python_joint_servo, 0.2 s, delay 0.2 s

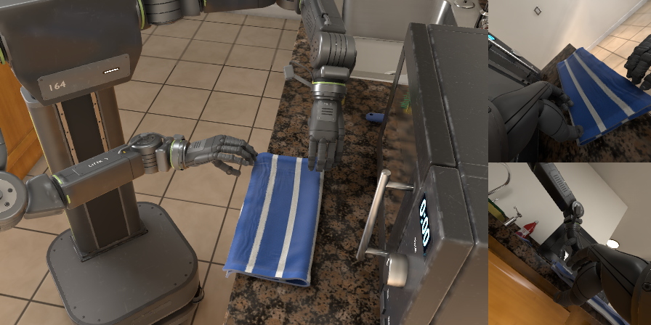R joints 56 12 -98 107 -47 -52 99, 430 202 907, 59 63 -51, 35 38 86, 50, tips 13 8 105, 18 71 106, 3 71 106, -10 71 102, -23 73 92. L joints 103 70 -105 101 101 -50 -12, 534 296 957, 0 0 -100, -77 64 0, 37, tips 13 -15 104, 17 -65 105, 3 -65 106, -11 -65 102, -23 -67 92. Torso joints 666. Camera 1014 -197 1545, -61 42 -67, 55 83 2
right.servo_j([0.973, 0.205, -1.712, 1.863, -0.824, -0.913, 1.729])
right.gripper.move(0.050)
right.move_thumb(0.013, 0.008, 0.105)
right.move_index(0.018, 0.071, 0.106)
right.move_middle(0.003, 0.071, 0.106)
right.move_ring(-0.010, 0.071, 0.102)
right.move_little(-0.023, 0.073, 0.092)
left.servo_j([1.800, 1.220, -1.827, 1.764, 1.769, -0.880, -0.212])
left.gripper.move(0.037)
left.move_thumb(0.013, -0.015, 0.104)
left.move_index(0.017, -0.065, 0.105)
left.move_middle(0.003, -0.065, 0.106)
left.move_ring(-0.011, -0.065, 0.102)
left.move_little(-0.023, -0.067, 0.092)
torso.move(0.666)

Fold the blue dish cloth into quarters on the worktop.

right.servo_j([0.952, 0.194, -1.715, 1.844, -0.868, -0.912, 1.747])
left.servo_j([1.794, 1.218, -1.827, 1.755, 1.771, -0.875, -0.222])
left.gripper.move(0.038)
left.move_index(0.017, -0.064, 0.105)
left.move_middle(0.003, -0.064, 0.106)
left.move_ring(-0.011, -0.064, 0.102)
left.move_little(-0.023, -0.066, 0.092)
